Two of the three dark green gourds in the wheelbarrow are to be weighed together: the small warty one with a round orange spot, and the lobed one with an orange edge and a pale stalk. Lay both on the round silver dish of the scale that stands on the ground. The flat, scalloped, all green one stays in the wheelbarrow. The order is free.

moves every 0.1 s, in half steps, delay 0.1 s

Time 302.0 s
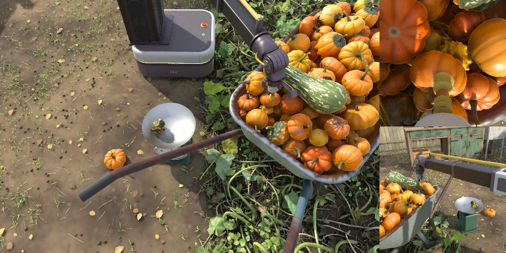C560 R571709399516599495430508429000e554660425

R497490500498498499500
R496478502498496499500
R494464498500492497500
R493452490498488496500
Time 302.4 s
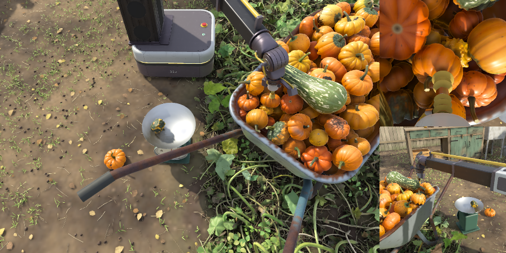C560 R571705399517598495432508427040e553657425

R490452480496480495500
R491464471495472494500
R491480464494466491500
R493486461494464491500
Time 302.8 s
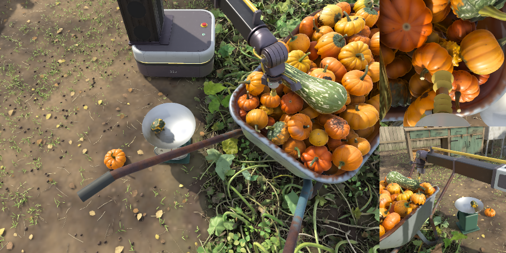C560 R569697394523597495447509416040e549651420

R496492458494464491500
R496492458494464491500
R493494458493464490500
R495492459493464490500
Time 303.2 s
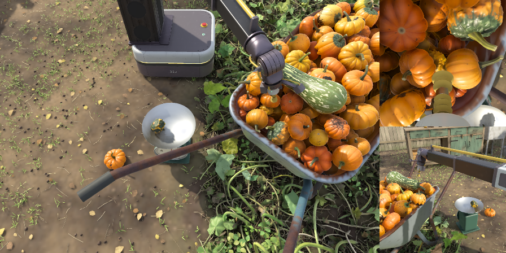C560 R567695385530595498471507405040e545650410

R497494459493464493500
R496494458493464493500
R496494458494464491500
R494496457494464491500
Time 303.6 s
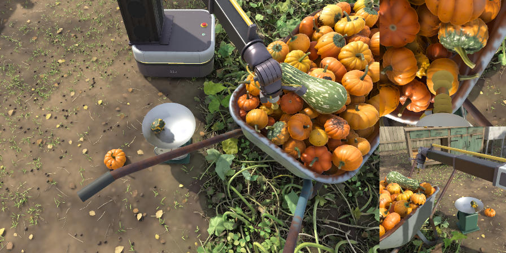C560 R566694377536593502497503400040e542650400

R497502459494464491500
R502510460494464491500
R508522461494466491500
R511536464494466491500
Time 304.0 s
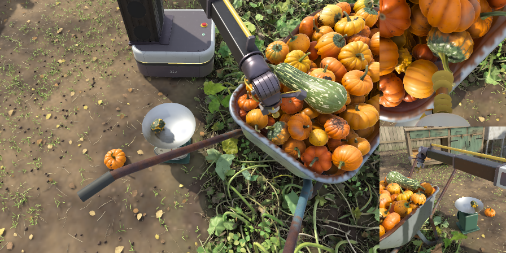C560 R567697367541591509525498403040e540652388

R514546470494466491500
R517550480493466493500
R514538490495474494500
R508518496
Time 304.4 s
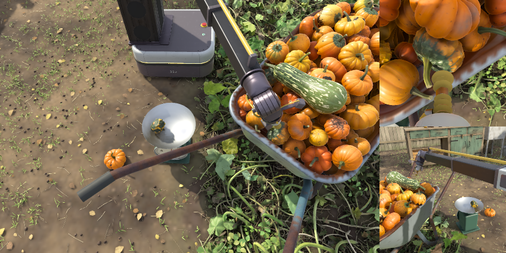C560 R570705364543589514544492410040e542661381

hold
hold
hold
R508516503500500500460
R515530506
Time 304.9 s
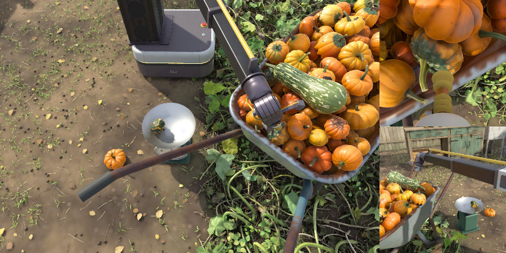C560 R570706363543589514545492411040e542663381

R520542507
R520538507
R517534507
R514526505
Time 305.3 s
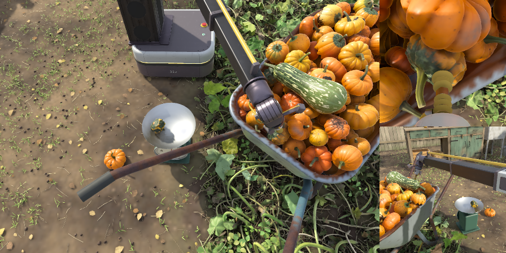C560 R574714365543589514545492411000e546670382

hold
R502502501
R498498503500500497500
R494492505500500493500
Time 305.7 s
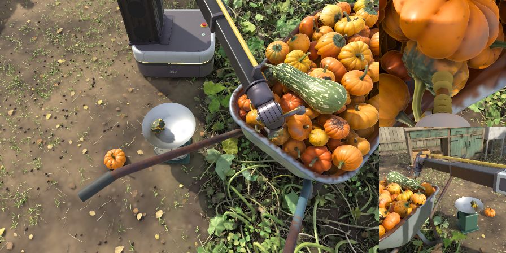C560 R575716365544589514545492411000e546672382

R490482507499500487500
R489474509499500484500
R486468510498500482500
R483462507498500482500
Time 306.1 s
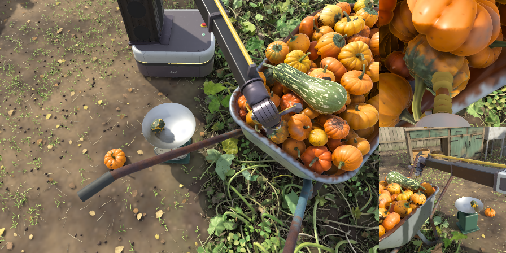C560 R573713367551585514544488411000e540670384

R482456504500500483500
R484450501500500486500
R486448495
R487442488
